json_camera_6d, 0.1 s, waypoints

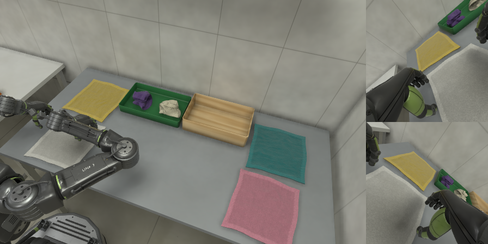R -456 48 1127, -3 66 75, 32 -71 63, 61, tips 15 9 124, 21 85 126, 4 86 125, -13 85 122, -28 85 110. L -656 -7 1169, -3 67 74, -32 70 -64, 60, tips 15 -10 124, 21 -84 125, 4 -86 125, -13 -86 122, -28 -86 109. Base. Camera 972, 3 -67 -74
{"right": {"position": [-0.456, 0.048, 1.127], "rotation": [-0.947, -0.262, 0.185, 0.319, -0.707, 0.631], "gripper": 0.061, "thumb": [0.015, 0.009, 0.124], "index": [0.021, 0.085, 0.126], "middle": [0.004, 0.086, 0.125], "ring": [-0.013, 0.085, 0.122], "little": [-0.028, 0.085, 0.110]}, "left": {"position": [-0.656, -0.007, 1.169], "rotation": [0.948, 0.253, -0.193, -0.317, 0.700, -0.640], "gripper": 0.060, "thumb": [0.015, -0.010, 0.124], "index": [0.021, -0.084, 0.125], "middle": [0.004, -0.086, 0.125], "ring": [-0.013, -0.086, 0.122], "little": [-0.028, -0.086, 0.109]}, "base": [0.000, 0.000, 0.000]}

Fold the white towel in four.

{"right": {"position": [-0.461, 0.071, 1.137], "rotation": [-0.949, -0.258, 0.181, 0.313, -0.701, 0.641], "gripper": 0.056, "thumb": [0.015, 0.013, 0.124], "index": [0.021, 0.082, 0.126], "middle": [0.004, 0.083, 0.125], "ring": [-0.013, 0.084, 0.122], "little": [-0.028, 0.085, 0.109]}, "left": {"position": [-0.660, 0.016, 1.179], "rotation": [0.944, 0.263, -0.201, -0.330, 0.688, -0.646], "gripper": 0.058, "thumb": [0.015, -0.013, 0.124], "index": [0.021, -0.082, 0.125], "middle": [0.004, -0.085, 0.125], "ring": [-0.013, -0.084, 0.122], "little": [-0.028, -0.086, 0.109]}, "base": [0.000, 0.000, 0.000]}
